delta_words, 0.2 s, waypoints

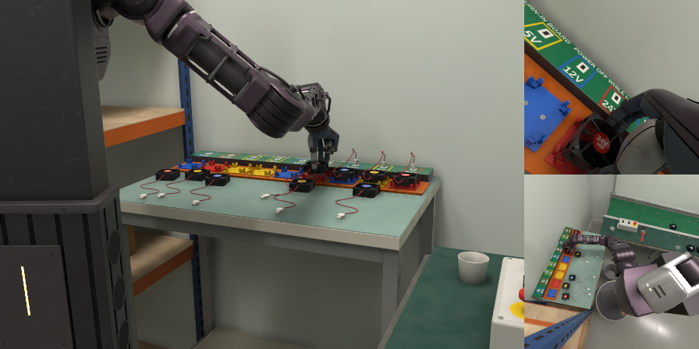R 132 335 1375, 0 100 0, 44 0 90, 45, tips 13 9 105, 20 66 105, 5 66 105, -8 35 47, -18 35 43. Base. Camera 379, -1 25 97, 100 3 0

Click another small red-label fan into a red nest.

R right 1 down 3 away 1 ccw 1 close 15t502533492i499484497m499483495r500500500l500500500 B500500500
